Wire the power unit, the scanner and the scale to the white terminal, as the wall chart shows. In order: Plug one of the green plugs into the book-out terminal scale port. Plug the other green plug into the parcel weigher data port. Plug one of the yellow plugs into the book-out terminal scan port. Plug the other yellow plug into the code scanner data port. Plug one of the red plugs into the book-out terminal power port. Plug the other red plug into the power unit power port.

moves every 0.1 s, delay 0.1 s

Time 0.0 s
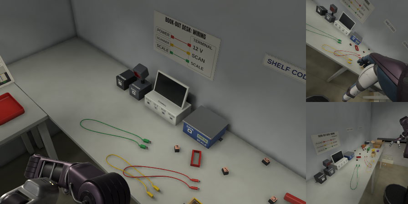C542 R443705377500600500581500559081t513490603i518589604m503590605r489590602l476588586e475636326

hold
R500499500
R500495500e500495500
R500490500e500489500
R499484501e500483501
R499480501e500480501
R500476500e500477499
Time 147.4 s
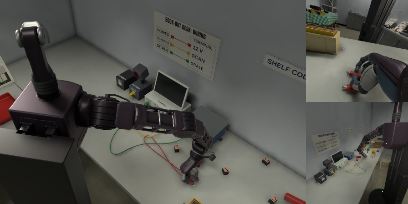C542 R545782425516590460407500463002t516527591i518546591m505536558r492533553l483533547e530690429

Rm500500497r500500498l500500498
hold
Rm500500497r500500498l500500498
hold
R499500500
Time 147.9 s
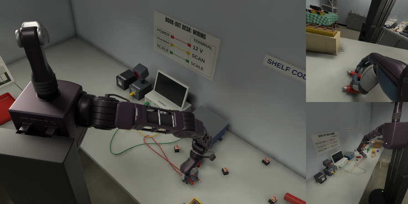C542 R545782425516590460407500463002t516527591i516546592m505537555r492533550l482533545e530690429

R499498500m500501499r500501498l500501499
R499495500
R499490500i501493496m500501499
R498487500t500506497i500495497r499501499l500501499
R498484500t501505498i500497498
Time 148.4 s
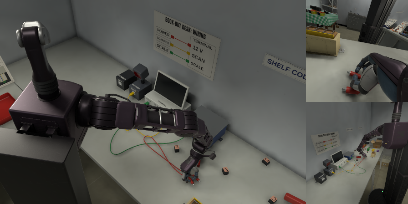C542 R545779425516590460407500463003t515527591i517546592m505538553r492534548l482534543e532687427

R498481500500500499500m500500501r499502500l500501500
R498475499501501496500r500501501l500500501
R498471499502501494500
R498470499503500494500
R498473499502500495500i500495498m500500501
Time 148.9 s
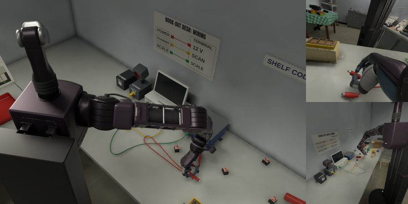C542 R545768425521590462407507464003t516527591i516547592m505538554r492536548l482535544e537676421

R499480500501500497500t500506497i501495497
R499486500t500504498i501496498
R499493500
hold
Rt499505498i500496498
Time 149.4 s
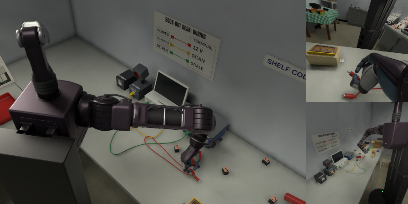C542 R545760425525590463408511464000t516529589i517544591m505538555r492536549l482535544e539669414

Rt499504499i500497499m500500499
Rt499503501i500499501m500499508r500498507l501498506
R499501501t499491502i498513502m500499505r500499504l500499504
R498505504499501501500t499489501i498515501r500499503l500499503
R496510508499502503500i498513500m500500502r500500502l500500501
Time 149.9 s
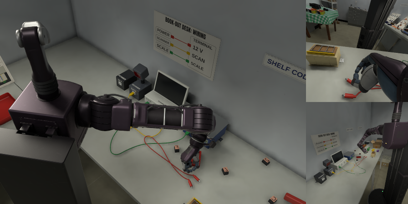C542 R545761425525590463407510464001t514529590i516548592m505536560r492534553l482533548e539669414

R495514512498503505500t500495500m500500502l500500501
R495516512498503506500m500500502
R495514511499503504500r500500501l500500501
R495510508499502503500m500500501
R496506505
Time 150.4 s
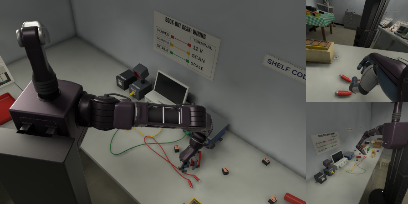C542 R543768430515590459405501468013t514521590i514558591m505536562r492534555l482533549e536678424

R498504503500501501500
hold
R499500500
hold
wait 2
R500505494
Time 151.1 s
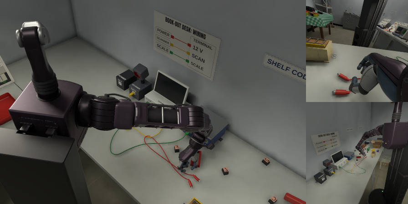C542 R543769431514590459405500469013t514521590i514558591m505536562r492534555l482533550e535679426

R502510488500501500500
R504516483500503500500
R504519482500503500500
R503519486500502500500
R501516493
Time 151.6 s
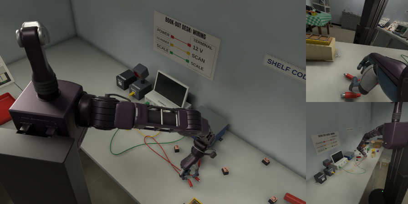C542 R544776424512590458404500472013t514521590i514558591m505536562r492534555l482533550e534684425

R499511497
R498507499
R496503499
R494501499
R493500498
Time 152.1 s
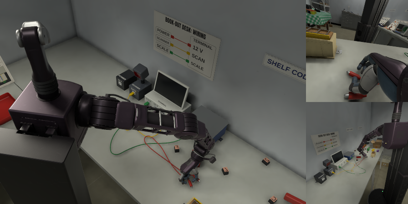C542 R544781423512590458404500473013t514521590i514558591m505536562r492534555l482533550e531689426

R493501498
R494501498
R494502499
R495502499
R495503499
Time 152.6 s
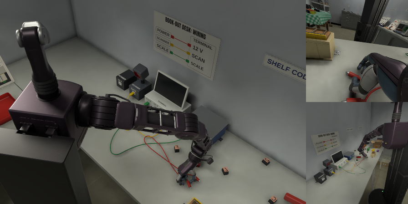C542 R541782422512590458404500473013t514521590i514558591m505536562r492534555l482533550e532689425

R495503499
R496503499
hold
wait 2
Rt500505500i500496500
hold
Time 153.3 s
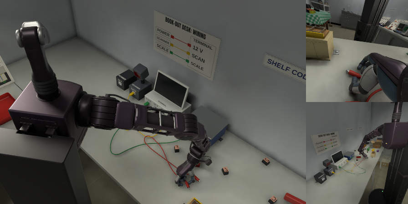C542 R540783422512590458404500473013t514521590i514557591m505536562r492534555l482533550e531689425

Ri500495500
Ri501495500
hold
Rt500497500i501495500
Ri500495500
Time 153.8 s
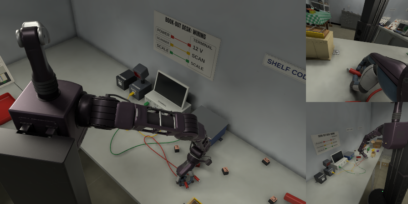C542 R540783422512590458404500473005t515526590i515551591m505536562r492534555l482533550e531689425

hold
Ri500495500
Ri501495500
Rt500501500i500500499
Rt500504499i500498498m500500499r500500499
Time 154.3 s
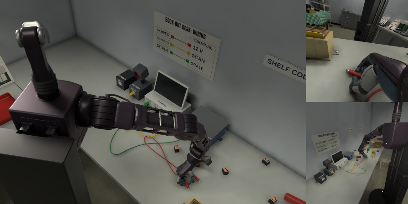C542 R540783422512590458404500473005t515523590i516545592m505536562r492534555l482533550e531690425

Rt500507498i501496497m500500497r500500497l501500498
Rt500503499i501498499
Rt500503499i501496498m500500497
Rm500500497r500500498l500500498
Rt500502499r500500498
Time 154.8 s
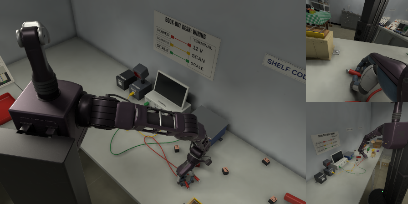C542 R540783422512590458404500473003t515526590i516546591m505536559r492534553l482533548e531690425

Ri500496498m500500497r500500498l500500498
hold
hold
Rm500501499r500501499l500501499
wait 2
R499497500e501498503
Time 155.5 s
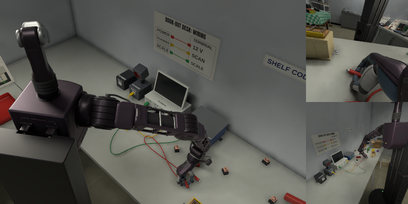C542 R540783422512590458404500473003t515526590i516546591m505537555r492535550l482534545e531690425

R499495500
R499492500
R498489499
R499485500
R499482500500500499500
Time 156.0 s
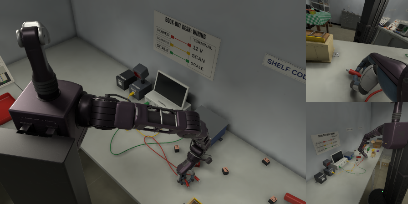C542 R540780422512590458404500473003t515526590i516546591m505537555r492535550l482534545e533686425

R499476500501500497500
R498471499501500494500
R498469499502501493500
R498471499502501494500
R498476500
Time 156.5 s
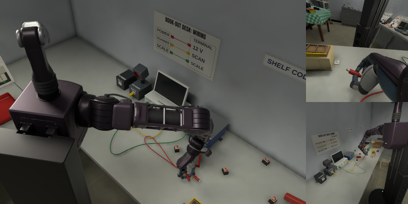C542 R540767422519590461404509473003t515526590i516546591m505537555r492535550l482534545e538673417

R498483500500500499500
R499491501
hold
hold
hold
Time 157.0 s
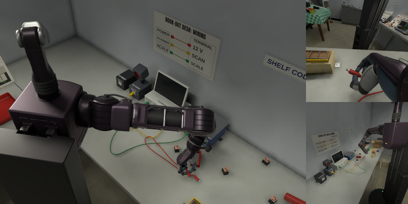C542 R540761422521590461404511473003t515526590i516546591m505537555r492535550l482534545e540668411

R499499500 B500500501
B502502510
B506507527
B510511545
B512514558
B513515563
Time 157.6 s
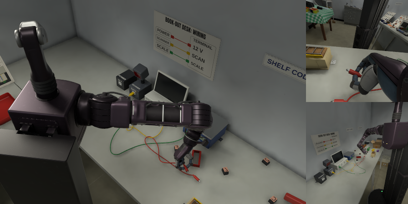C542 R537761431523590463406511467003t515526590i516546591m505537555r492535550l482534545e537668421

B512515560
B510512548
B506508532
hold
hold
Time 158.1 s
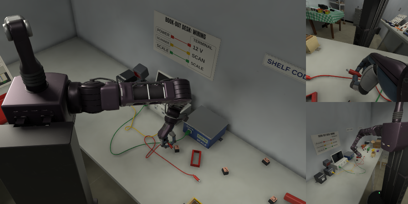C542 R522761460530589467414511450003t515526590i516546591m505537555r492535550l482534545e525668449

hold
hold
hold
R494499508500495498500
R492499516501490497500
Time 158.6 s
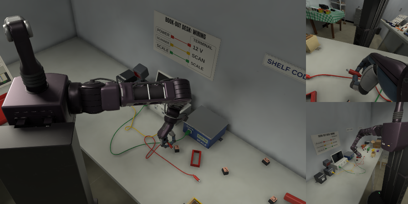C542 R522761460530590467414511450003t515526590i516546591m505537555r492535550l482534545e524668450

R488500524502484496500
R486500529503480494500
R483500533503476494500
R483499534504473494500
R483500535504471495500
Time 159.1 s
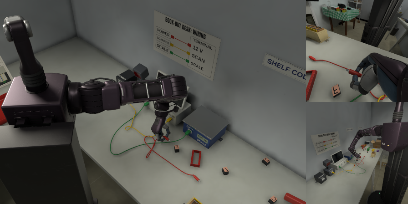C542 R517761472544588481433519428003t515526590i516546591m505537555r492535550l482534545e521670457

R484500533503471496500e484500529
R485500533502471497500e483499529
R486499533502471498500e483500526
R485499533500470500500e483501523
R486499532498470501500e481498525
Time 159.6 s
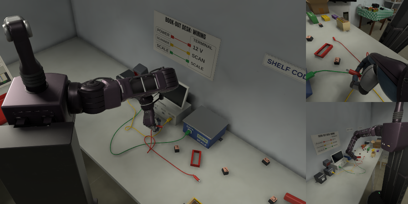C542 R510761491552585511478526406003t515526590i516546591m505537555r492535550l482534545e513671471

R487500532495471501500e479499525
R487501533494471500500e477501524
R486504533493471499500
R486507532492472499500
R487512531490473498500t500503498i501495498r500501499l500500499
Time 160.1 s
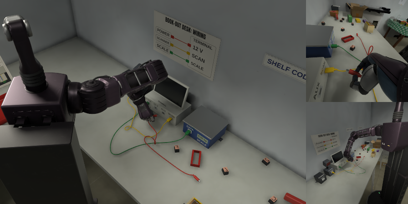C542 R503762509540587528529517406003t515526590i516546591m505537555r492535550l482534545e502671484

R488517529490474497500t500504498m500500499r500501498l500501499
R489519525492478497500t500505497i501494497m500500498
R491519519494483497500t500506497i501493496l500501499
R494516512497489498500i501492496
R496512507499494499500t501506497r499501499
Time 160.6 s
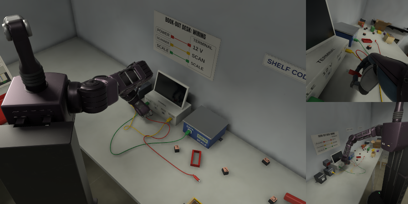C542 R498770523532591529565502424003t515527590i516546592m505538553r492536548l482535544e487680492

R498507504t501505497
R498505503t500503499i501495498
Rt500502499i501496498
Rm500500501r500499501l501499501
hold
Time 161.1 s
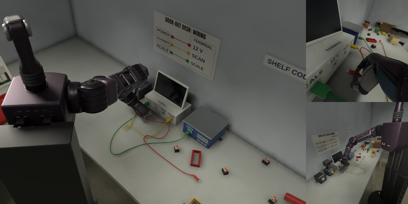C542 R497775526531591529569500427003t514526590i516546592m505537553r491536547l481535543e483684493

hold
hold
R503499502500501499500
R506499505500502499500
R508499507501503499500
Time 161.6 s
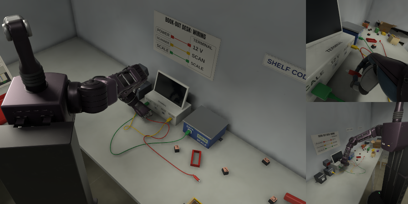C542 R498775526532590529568500427003t514526590i516546592m505537554r491535548l482534544e482684493

R508498508501503499500
R507498506501502499500
R505499504501502499500
R503499503
R502499502
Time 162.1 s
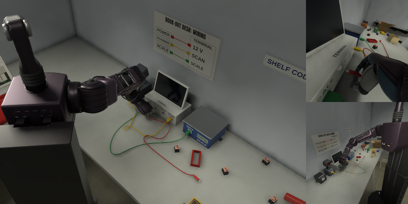C542 R502775530534590529565500424003t514526590i516546592m505537554r491535548l482534544e481686493

hold
hold
R499499499
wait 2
R500499500
R501500501
R502500502
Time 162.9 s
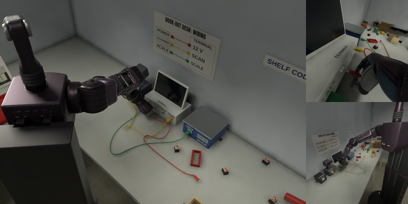C542 R502774531534589529565500424003t514526590i516546592m505537554r491535548l482534544e480687493

R501499502
R501499501
R501499501
hold
R501499501
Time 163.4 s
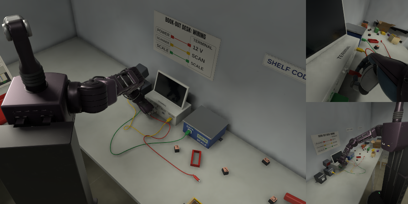C542 R503774532534590529565500424003t514526590i516546592m505537554r491535548l482534544e479688493

hold
R501500501t501502499i501495497m500500501
Rt501503498
Rt501504498i501494496m500500499r500501499l500500499
Rt501505498i501493496
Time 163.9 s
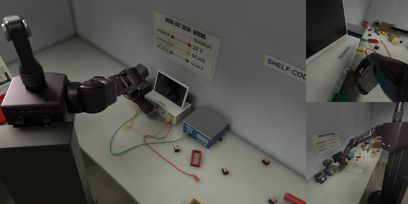C542 R504775532534590529565500424003t514526590i516546592m505537554r491536548l482534544e479688493

Ri501492496l500501499
Rt502506497i502492495
hold
Rt502509495i502489493
Rt502519490i500481487m500500501l500499501
Rt504525484i502476480
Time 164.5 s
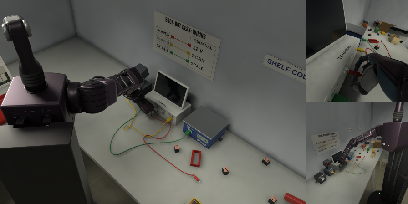C542 R504775532534590529565500424002t514527590i519546592m505537553r491536547l482535543e479688493

R500499501t504524485i504477481m500501500
R501499501t505525483i506477479l500501499
R502499502t505526482i506476478m500500499
R502500503
R502500504
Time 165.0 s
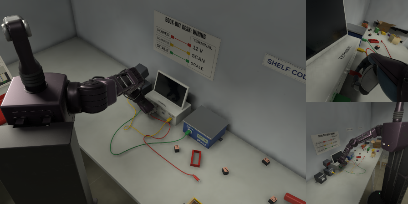C542 R504774532534590529565500424002t513527590i516545592m505538553r491536547l481535543e479688493

R503500505
R503500505
R503500505
R503500506
R503500507
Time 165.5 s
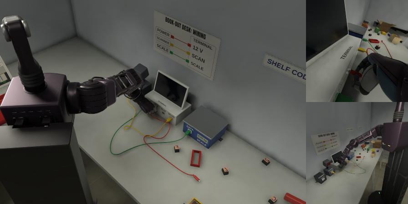C542 R504775533534590529564500424001t512528590i516546592m505538553r491536547l481535543e477690492

hold
R503499506t507523484i507475477
hold
hold
hold
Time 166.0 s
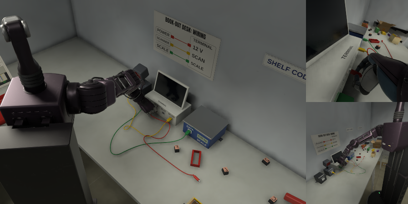C542 R504775534534590529564500423000t512529590i515546592m505538553r491536547l481535543e476691492

hold
R504498505
R505498506
hold
R504499505
R505499506
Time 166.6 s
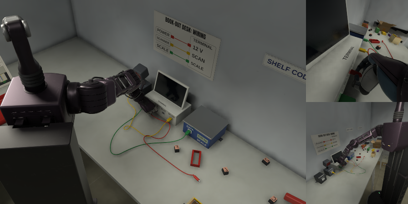C542 R505775534534590529564500424001t512529590i515546592m505538553r491536547l481535543e476690492

hold
hold
R504499506
hold
hold
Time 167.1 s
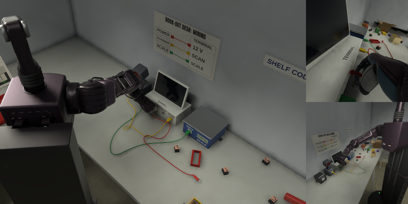C542 R505775534534590529565500424000t512529589i515546592m505538553r491536547l481535543e476691492

R502499503
R500499501
R499499500
R498499499t506524483
R498499498
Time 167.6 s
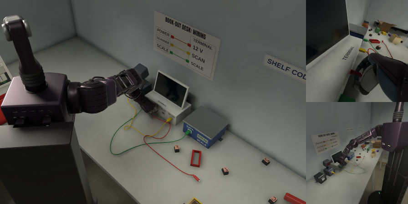C542 R505775534534589529565500424001t513529590i515546592m505538553r491536547l481535543e477690493

hold
Rt505523484i506476480r500500499
R498499499t504519488i505479484m500501499
Rt503515492i504483489m500501498r500501498l500500499
Rt503512493i503486491r500501499
Rt503515491i504484489m500499500l501500500
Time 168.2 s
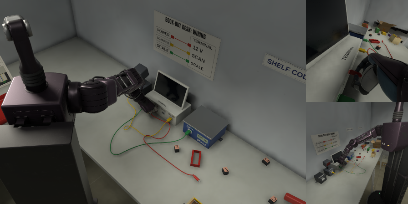C542 R505775534534589529565500424002t513528590i515546592m505539552r491537546l481536542e478689493

Rt503517489i504481486r500500501
Rt502515492i503485490m500500501
Rt501505498i501494497m500501500r500499500l499500500
R499499499t500499500i500501500m500501499r500500499
Rt500497500i499503500
Rt500495500i500505500
R499498499t500489501i499513499m500499504r500499501l501500501
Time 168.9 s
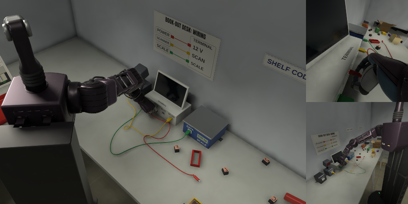C542 R505775534534590529565500424005t513525590i515548593m505539551r491537546l480536542e478689493

R499495499t501494500i499512498m500500506r500499504l502497504
R498491498t501499500i499507499m500498508r500498507l502497505
R497487495501501500500i499500500m500500505r500499504l501499504
R499482490502504502500m500499504l500500502
R502478485504508503500t500501500m500500503r500500502l500500501
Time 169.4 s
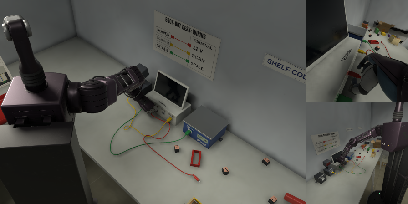C542 R504772533534589529564500424016t514520591i514559591m505537559r492535552l482533547e481686493

R504478475506512504500m500499503l500499502
R505480465507516505500
R506485455507519505500r500500502
R507490450506522504500l501500501e535483477
R508495449503523501500
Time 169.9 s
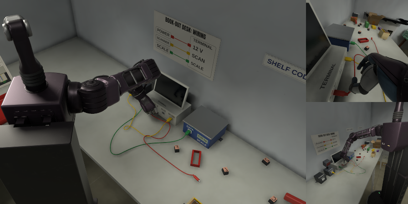C542 R506762519535589531546513412014t514521591i514558592m505536562r492535554l482532549e498673487

R507498451499522500500r500499501
R506500456497518500500
R505500463496515500500
R504500472496511499500
R502500481497507499500
